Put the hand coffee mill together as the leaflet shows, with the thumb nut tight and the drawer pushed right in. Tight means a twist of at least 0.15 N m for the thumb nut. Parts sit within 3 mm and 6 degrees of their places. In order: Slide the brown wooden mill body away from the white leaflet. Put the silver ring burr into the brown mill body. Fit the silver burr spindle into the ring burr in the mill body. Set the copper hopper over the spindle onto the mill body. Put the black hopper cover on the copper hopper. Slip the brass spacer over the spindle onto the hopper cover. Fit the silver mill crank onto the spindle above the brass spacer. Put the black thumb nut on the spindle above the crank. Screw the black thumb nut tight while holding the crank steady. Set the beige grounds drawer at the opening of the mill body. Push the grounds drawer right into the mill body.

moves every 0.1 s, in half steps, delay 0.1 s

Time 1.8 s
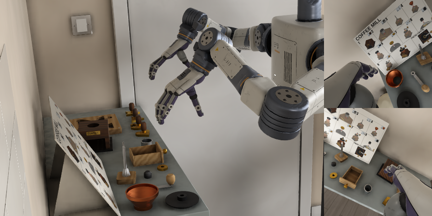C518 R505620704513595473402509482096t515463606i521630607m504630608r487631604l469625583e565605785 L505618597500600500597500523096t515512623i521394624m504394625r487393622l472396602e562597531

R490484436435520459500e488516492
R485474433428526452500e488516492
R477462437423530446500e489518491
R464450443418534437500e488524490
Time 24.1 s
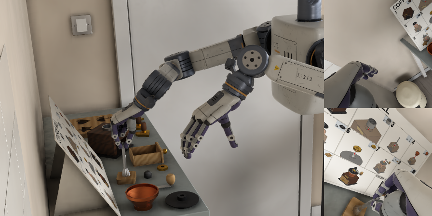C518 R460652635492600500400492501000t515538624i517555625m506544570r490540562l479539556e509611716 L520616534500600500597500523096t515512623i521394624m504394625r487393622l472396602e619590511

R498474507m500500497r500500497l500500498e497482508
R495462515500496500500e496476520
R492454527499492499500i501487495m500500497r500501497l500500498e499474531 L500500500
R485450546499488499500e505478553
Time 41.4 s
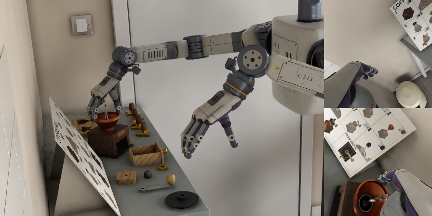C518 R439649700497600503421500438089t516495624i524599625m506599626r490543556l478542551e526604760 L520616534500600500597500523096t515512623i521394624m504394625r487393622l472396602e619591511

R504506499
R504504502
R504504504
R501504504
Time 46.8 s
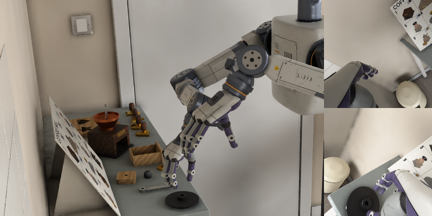C518 R504666594500600500421500438042t515518625i523575625m506575625r490540566l479539560e514624693 L520616533500600500597500523096t515512623i521394624m504394625r487393622l472396602e619591511

hold
R500526500
R500548500
R500556500
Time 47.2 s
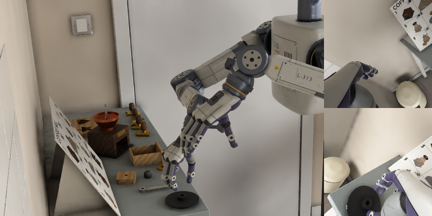C518 R504671594500600500421500438042t515518625i523575625m506575625r490540566l479539560e515626693 L520616534500600500597500523096t515512623i521394624m504394625r487393622l472396602e619591511

R499546501
R500528500
hold
hold
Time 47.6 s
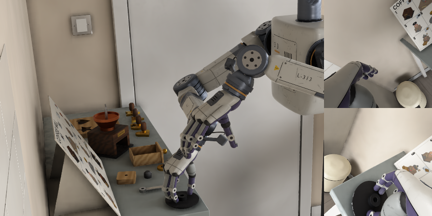C518 R504677594500600500421500438042t515518625i523575625m506575625r490540566l479539560e517629693 L520616534500600500597500523096t515512623i521394624m504394625r487393622l472396602e619591511

hold
R499502501500498500500t500505500i500496500m500495500
R499502501500496500500
R500502500500498500500t500505500i500496500m500495500
R500502500500502500500t499505500i500496500m500495500
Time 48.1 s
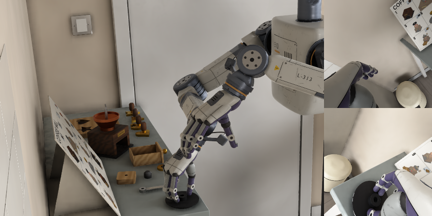C518 R503677594500600500422500437034t516522625i523572625m506570625r490540566l479539560e517629694 L520616534500600500597500523096t515512623i521394624m504394625r487393622l472396602e619591511

Rt499505500i500496500m500495500
Rt500505500i500496500m500495500
Rt500505500i500496500m500495500
Rt500506500i500496500m500499500
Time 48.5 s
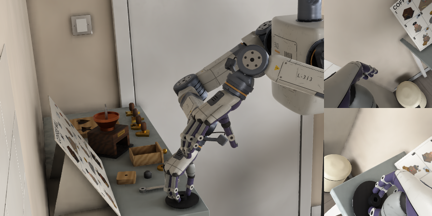C518 R503677594500600500422500438025t515526625i523567625m506565626r490540566l479539560e517629693 L520616534500600500597500523096t515512623i521394624m504394625r487393622l472396602e619591511

R500502500t500506499i500498500
Rt500506499i500501500m500501499
R500500500t501506498i500497499m500495498r500500499l500500499
R500498500t501512496i499493498m500491497r500500497l500500498
R500490500t502516495i499489498m500489497l501500497e494488500
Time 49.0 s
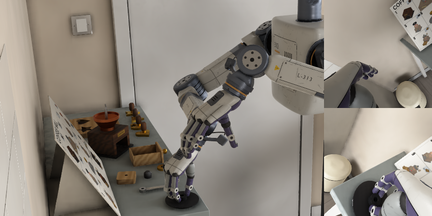C518 R503677594500600500422500438021t515530624i524567625m506565625r490540566l479539559e517629693 L520616534500600500597500523096t515512623i521394624m504394625r487393622l472396602e619591511

R499478501t501517495i499491498r500500497
R494454508m499492497r500500497l501501497
R488432519r500500497
R477418537t502517495r500500497l500500498
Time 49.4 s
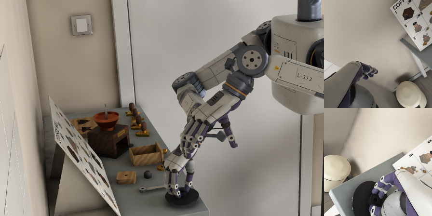C518 R503671595500600500422500438019t515530624i524565625m506563625r490540562l479539556e514625695 L520616533500600500597500523096t515512623i521394624m504394625r487393622l472396602e619590511

R468418554r500500497l500500498
R460424566e479456563
R456434573t502516495i498491497r500501497l500501498e483458570
R453442579e490464575
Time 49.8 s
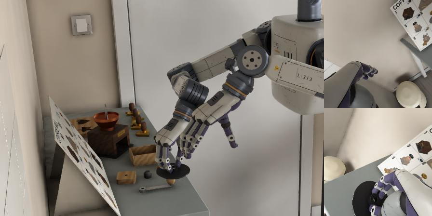C518 R496655607499600500422499438019t515530624i524565625m505563625r490540559l479540553e510616708 L520616534500600500597500523096t515512623i521394624m504394625r487393622l472396602e619590511

R451446583e497470579
R450448584r499501499l500501499e501468578
R450454584e505470577
R447458587e511472577
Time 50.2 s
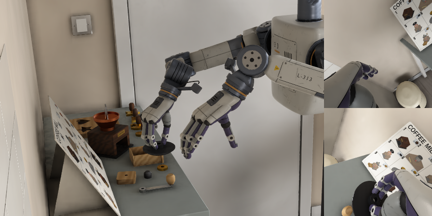C518 R485644624500600500422499438019t515530624i524565625m505563625r490541557l478541552e510610724 L520616534500600500597500523096t515512623i521394624m504394625r487393622l472396602e619590511

R450462587r500501499l500501499
R448462588
R447464590
R447468590500502500500
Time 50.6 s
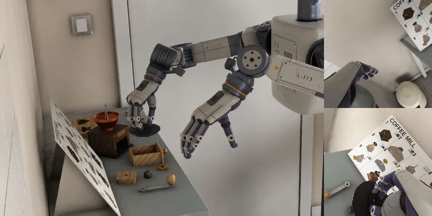C518 R474636642500600500422500438019t515530624i524565625m505563625r490542556l478542551e514605739 L520616534500600500597500523096t515512623i521394624m504394625r487393622l472396602e619590511

R447472590
R445474591
R445474591e522480545
R446476593e522480542
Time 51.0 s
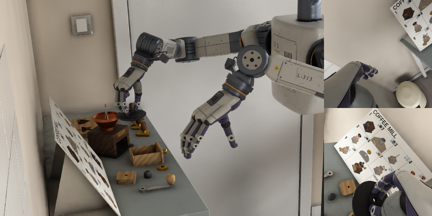C518 R463630661500600500421500438019t515530624i524565625m505563625r490542556l478542551e519602750 L520616534500600500597500523096t515512623i521394624m504394625r487393622l472396602e619590511

R445478591e522480539
R445484594e519490529
R446488593e517494525
R446494593e513490520
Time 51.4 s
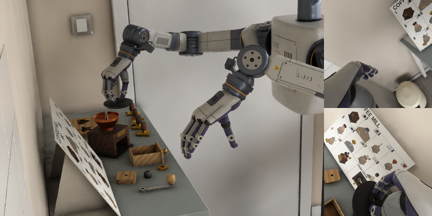C518 R451626681500600500421500438019t515530624i524565625m505563625r490542556l478542551e523599757 L520616534500600500597500523096t515512623i521394624m504394625r487393622l472396602e619590511

R447498587
R456510573m501494498r500501500
R470520550
R485516525
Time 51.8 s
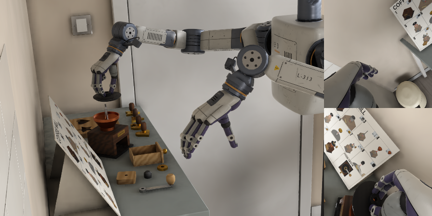C518 R441627697500600500421500438019t515530624i524565625m506563625r490543556l478542551e525599759 L520616534500600500597500523096t515512623i521394624m504394625r487393622l472396602e619590511

hold
hold
hold
R501500501
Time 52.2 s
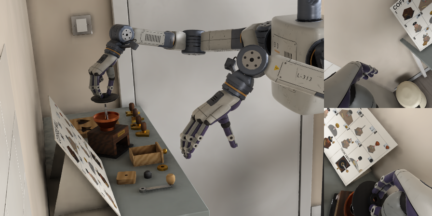C518 R440628699500600500421500438019t515530624i524565625m506563625r490543556l478542551e525599759 L520616534500600500597500523096t515512623i521394624m504394625r487393622l472396602e619590511

R501502501
R499516501
R499530501
R500536503
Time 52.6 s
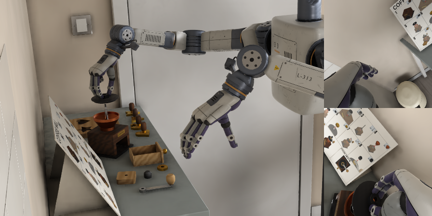C518 R440630700500600500421500439019t515530624i524565625m507563625r490543556l478542551e525600759 L520616534500600500597500523096t515512623i521394624m504394625r487393622l472396602e619590511

R501534501
R500530500
R500528500
R500516500
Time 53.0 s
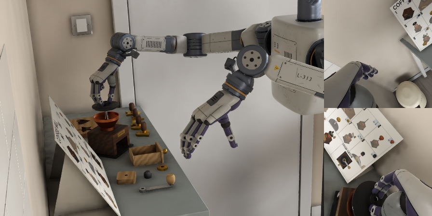C518 R440637700500600500421500439019t515530624i524565625m507563625r490543556l478542551e526603760 L520616534500600500597500523096t515512623i521394624m504394625r487393622l472396602e619590511

hold
hold
hold
R501512499
R500526500
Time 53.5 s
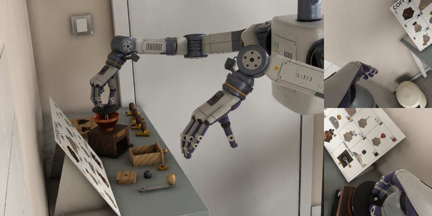C518 R440639700500600500421500439019t515530624i524565625m507563625r490543556l478542551e526604760 L520616534500600500597500523096t515512623i521394624m504394625r487393622l472396602e619590511

R500532500
R500528500
R500516500
R500506500
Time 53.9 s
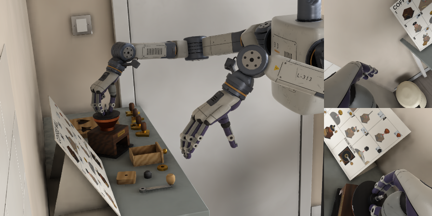C518 R440645700500600500421500439019t515530624i524565625m507563625r490543556l478542551e527606760 L520616534500600500597500523096t515512623i521394624m504394625r487393622l472396602e619590511

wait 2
Rt501508498i499495499m500497499
R500498500500498500500t500501500i500500501m500499500
Rt500498500i500502500m500502500
R500496500500502500500t500496500i500504500m500504500
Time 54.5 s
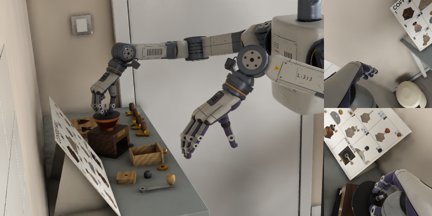C518 R440645700500600500422499438021t515529625i524566626m506564626r490543556l478542551e527606760 L520616534500600500597500523096t515512623i521394624m504394625r487393622l472396602e619590511

R500480500t500490499i500510499m500512499r500499502l500499501
R503458497t500488500i500511500m500513500r500500504l501497503
R519442482500498500500t500492500i500506500m500509500r500499504l500499504
R537442463501494499500m500503500r500498506l500499503
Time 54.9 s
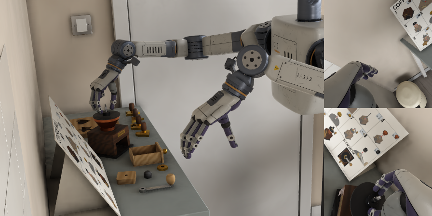C518 R440639699500600500421499439043t515518624i524577625m507576625r490542559l478540553e527603760 L520616534500600500597500523096t515512623i521394624m504394625r487393622l472396602e619590511

R555468444500494500500r500498505l500501504e505488509
R567502434500494500500r500499504l501499504e507498507
R572526431499492499500l501499504e507510505
R570538431499492499500r500500502e503514500
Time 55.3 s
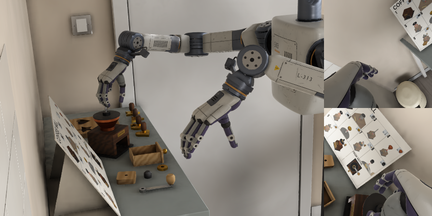C518 R453635688499600500424500435045t515517624i524577626m507577625r490540564l478540558e528603761 L520616534500600500597500523096t515512623i521394624m504394625r487393622l472396602e619590511

R568546432500494500500
R567546434500494500500
R565550435499492499500
R564554436499492499500
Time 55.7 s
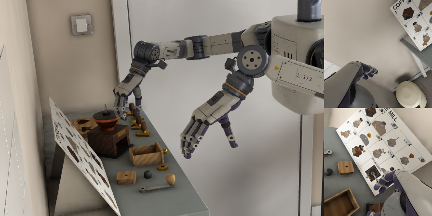C518 R467644674499600500427500432045t515517624i524577626m507577625r490540566l479539559e527607760 L520616534500600500597500523096t515512623i521394624m504394625r487393622l472396602e619591511

R564558439500492500500
R562560440500494500500
R562564440500494500500
R556564443500494500500
